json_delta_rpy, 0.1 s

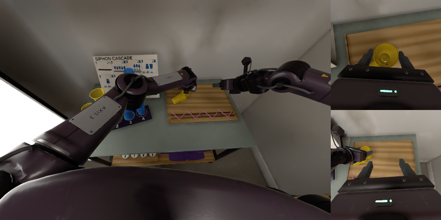R 602 -260 1005, 69 18 -70, 23 -97 -2, 77. L 712 -94 851, 61 -8 -79, -14 -99 0, 74. Base. Camera 128 4 1420, 56 5 -83, 9 -100 0

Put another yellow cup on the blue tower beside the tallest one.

{"left": {"position": {"x": 0.0, "y": -0.5, "z": -0.2}, "rotation": {"roll": 0.1, "pitch": 0.1, "yaw": 0.0}, "grip": 0.64}}
